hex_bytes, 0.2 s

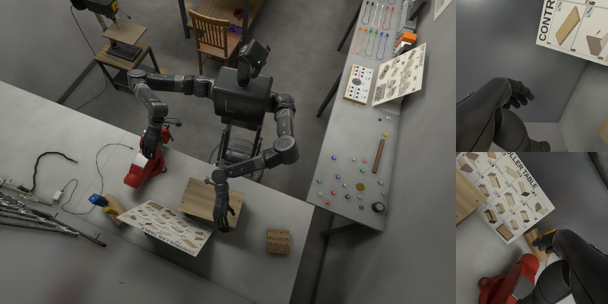R -361 1049 488, -17 98 5, -28 0 -96, 96, tips 15 -12 123, 21 105 124, 4 106 125, -13 107 121, -28 104 102. L -6 1100 140, 49 72 -49, 50 22 83, 72, tips 15 -4 124, 21 -91 125, 4 -90 125, -13 -91 122, -27 -92 108. Base. Camera 1380, -1 91 41, 100 1 0

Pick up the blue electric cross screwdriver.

7FC7FC80080080080000F8008008008008008008008008008008008008008008007E47A37FC8CF76A984416800800800800800800800800800800800800800800800800800800
